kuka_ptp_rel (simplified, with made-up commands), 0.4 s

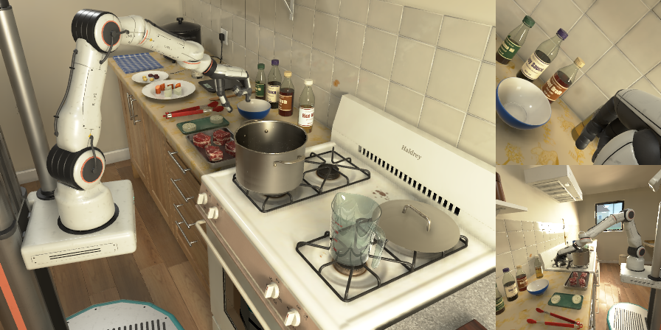R joints -45 18 100 -68 33 60, 617 435 149, 27 -3 -96, 90 35 24, 42, tips 21 23 177, 21 110 178, 9 62 106, -14 57 94, -30 56 85. Torso joints 536. Base. Camera 256 -1072 793, 22 83 -51, 97 -25 0

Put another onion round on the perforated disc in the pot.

PTP_REL {A1 -5.32, A2 7.95, A3 -7.52, A4 11.92, A5 -5.33, A6 -23.95}
GRIP(41.6)
